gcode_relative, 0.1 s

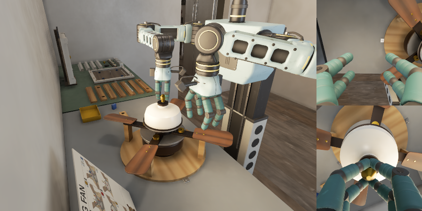R 391 -17 270, 0 0 -100, 53 85 0, 0, tips 19 -4 130, 19 6 131, -19 3 130, -19 -6 131. L 415 282 331, 0 0 -100, -1 -100 0, 54, tips 19 35 131, 19 -35 131, -19 -35 131, -19 35 131. Base. Camera 746 686 631, -38 -80 -46, -90 43 -1

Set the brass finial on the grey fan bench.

T1 G91 G1 X-0.1 Y0.0 Z4.2 A0.0 B0.0 C0.0 S0.4
T2 G91 G1 X0.0 Y0.0 Z0.0 A0.0 B0.0 C0.0 S54.4
